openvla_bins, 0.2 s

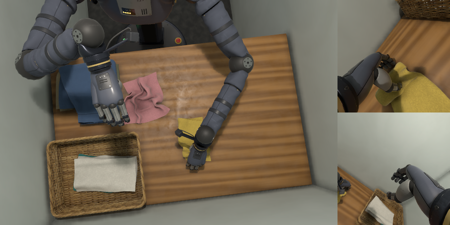R -128 -3 690, 13 56 82, 24 78 -57, 40, tips 15 19 124, 21 74 126, 4 74 126, -12 75 122, -27 76 109. L 105 193 1131, 1 6 100, 23 -97 5, 62, tips 15 -9 124, 21 -86 125, 4 -85 125, -12 -86 121, -28 -88 109. Base. Camera 1169, 0 -10 -100

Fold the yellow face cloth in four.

128 128 128 128 128 128 106 128 128 128 128 128 128 128 128 128 128 128 128 128 128 128 127 130 128 128 128 128 181 128 129 128 128 128 128 128 127 128 128 127 128 128 128 128 128 128 128
